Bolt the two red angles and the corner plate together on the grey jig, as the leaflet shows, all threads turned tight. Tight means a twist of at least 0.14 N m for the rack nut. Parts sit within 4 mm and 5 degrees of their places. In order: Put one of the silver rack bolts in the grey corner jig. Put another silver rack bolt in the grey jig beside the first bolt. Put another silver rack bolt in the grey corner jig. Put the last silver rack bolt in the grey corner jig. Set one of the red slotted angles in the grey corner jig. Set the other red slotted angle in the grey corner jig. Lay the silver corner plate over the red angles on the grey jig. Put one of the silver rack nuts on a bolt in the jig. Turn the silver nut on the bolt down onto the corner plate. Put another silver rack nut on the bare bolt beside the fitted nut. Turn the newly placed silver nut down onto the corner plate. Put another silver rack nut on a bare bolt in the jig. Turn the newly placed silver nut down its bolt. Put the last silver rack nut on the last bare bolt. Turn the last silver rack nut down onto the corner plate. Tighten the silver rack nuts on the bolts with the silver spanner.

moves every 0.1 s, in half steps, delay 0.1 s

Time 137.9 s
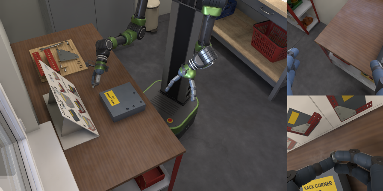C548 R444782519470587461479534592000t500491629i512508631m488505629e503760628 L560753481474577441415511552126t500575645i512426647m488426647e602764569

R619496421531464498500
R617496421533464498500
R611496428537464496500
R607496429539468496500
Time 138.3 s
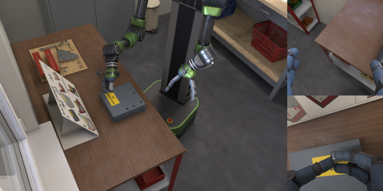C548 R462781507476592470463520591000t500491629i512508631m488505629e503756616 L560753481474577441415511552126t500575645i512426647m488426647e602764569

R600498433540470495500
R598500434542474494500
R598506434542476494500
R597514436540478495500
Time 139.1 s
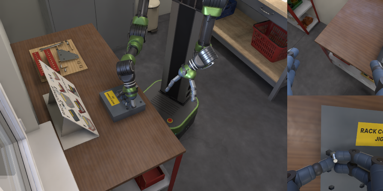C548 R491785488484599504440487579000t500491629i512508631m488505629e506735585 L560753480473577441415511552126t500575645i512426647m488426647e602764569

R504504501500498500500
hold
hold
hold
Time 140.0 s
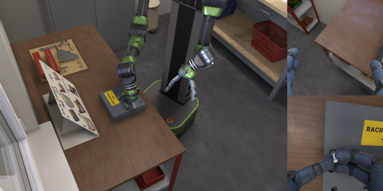C548 R493788487484599506439486578000t500491629i512508631m488505629e506734583 L560753480473577441415511552126t500575645i512426647m488426647e602764569

R501508502
R501508502
R501506504
R501506504
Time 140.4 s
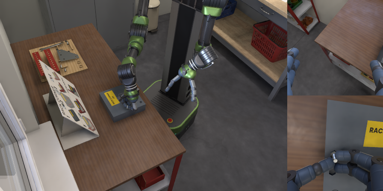C548 R493789487484599505438486577000t500491629i512508631m488505629e506734583 L560753480473577441415511552126t500575645i512426647m488426647e602764569

R501506504
R499506503
R499506503
hold
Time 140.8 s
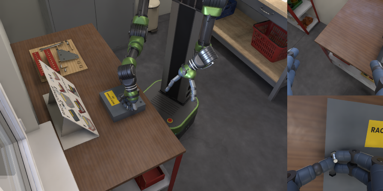C548 R493790487484599505438486577000t500491629i512508630m488505629e507734583 L560753480473577441415511552126t500575645i512426647m488426647e602764569

R499502503
hold
hold
hold
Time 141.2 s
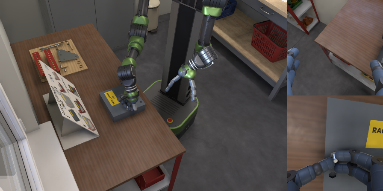C548 R493791487484599505438486577000t500491629i512508630m488505629e506734583 L560753480473577441415511552126t500575645i512426647m488426647e602764569

hold
R501500504
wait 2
Rt500501500i500497499
Ri500498499
Rt500499500i500501500
Rt500498500i500502500m500502500
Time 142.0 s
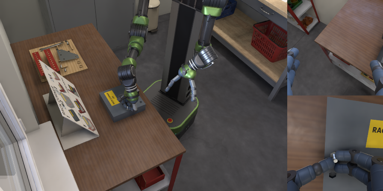C548 R493791487484599505438486577000t500491629i512508630m488505629e506734583 L560753480473577441415511552126t500575645i512426647m488426647e602764569

Rt500497500i500503500m500504500
Rt500496500i500504500m500505500
R499498503t500494500i500505500m500508501
Rt500496500m500507501
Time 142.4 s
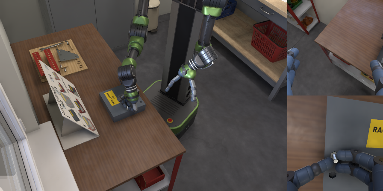C548 R493791487484599505438486577004t500488629i512511631m488508629e507734583 L560753480473577441415511552126t500575645i512426647m488426647e602764569

Ri500502500
hold
hold
R499492503
R499484504
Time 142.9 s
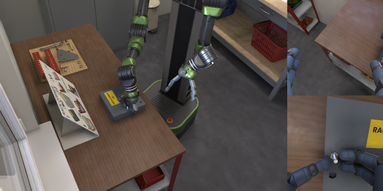C548 R493791487484599505438486577013t500484629i512515631m488514630e506734583 L560753480473577441415511552126t500575645i512426647m488426647e602764569

R499470504
R501456504
R501452502
R501456502
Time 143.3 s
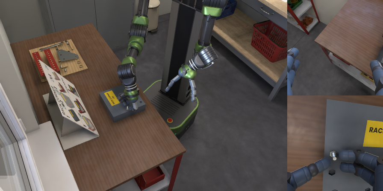C548 R493788487484599505438486577013t500484629i512515631m488514630e506734583 L560753480473577441415511552126t500575645i512426647m488426647e602764569

R501470502
hold
hold
hold
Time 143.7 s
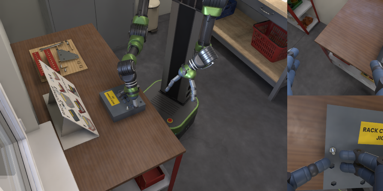C548 R493783487484599505438486577013t500484629i512515631m488514630e506733583 L560753480473577441415511552126t500575645i512426647m488426647e602764569

hold
hold
hold
R499496503
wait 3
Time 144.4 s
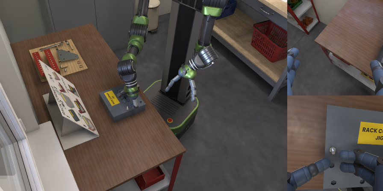C548 R493783487484599505438486577013t500484629i512515631m488514630e506733583 L560753480473577441415511552126t500575645i512426647m488426647e602764569

R492488515
R481480532497502499500
R459476562491504499500
R440478592482506497500
R423486616472508499500
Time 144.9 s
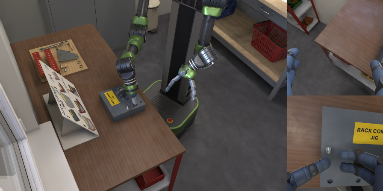C548 R491780490485599504439487578013t500484629i512515631m488514630e506736586 L560753480473577442415511552126t500575645i512426647m488426647e602764569

R414492629462510500500
R412496634456510502500
R412498634451510504500
R414498634449512506500
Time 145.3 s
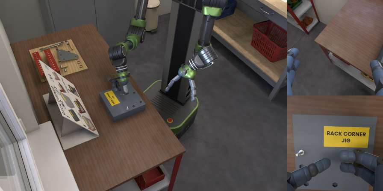C548 R479779507485598488442502582013t500484629i512515631m488514630e503751606 L560753481473577441415511552126t500575645i512426647m488426647e602764569

R414500634449512511500
R414500634453516511500
R412500634458516514500
R412500634466518513500
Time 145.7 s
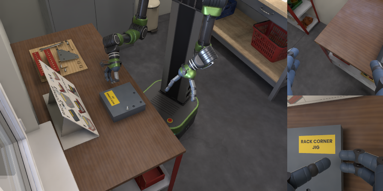C548 R465779526480591463447521582013t500484629i512515631m488514630e507762631 L560753481473577441415511552126t500575645i512426647m488426647e602764569

R412500634477520514500
R413500632487522513500
R412500630497524511500
R412500630503524509500
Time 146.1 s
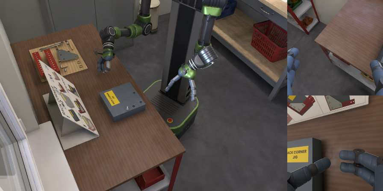C548 R451779545471583452453531583013t500484629i512515631m488514630e515765647 L560753481473577441415511552126t500575645i512426647m488426647e602764569

R412500628505524509500
R410500631506524506500
R412500630508524506500
R410500631508526506500
